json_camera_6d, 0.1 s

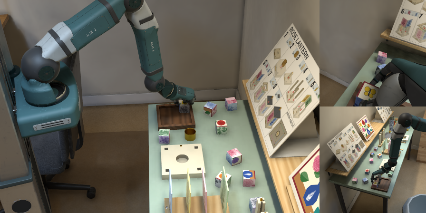R 101 -15 1803, 3 45 89, 100 -4 -1, 22, tips 15 20 125, 15 71 126, 6 43 68. Base. Camera 1129, -4 -80 -60
{"arm": {"position": [0.101, -0.015, 1.803], "rotation": [-0.033, -0.892, 0.450, 0.999, -0.044, -0.014], "gripper": 0.022, "thumb": [0.015, 0.020, 0.125], "index": [0.015, 0.071, 0.126], "middle": [0.006, 0.043, 0.068]}, "base": [0.000, 0.000, 0.000]}

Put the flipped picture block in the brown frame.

{"arm": {"position": [0.101, -0.014, 1.804], "rotation": [-0.033, -0.893, 0.450, 0.999, -0.044, -0.013], "gripper": 0.026, "thumb": [0.015, 0.017, 0.124], "index": [0.015, 0.075, 0.126], "middle": [0.006, 0.043, 0.069]}, "base": [0.000, 0.000, 0.000]}
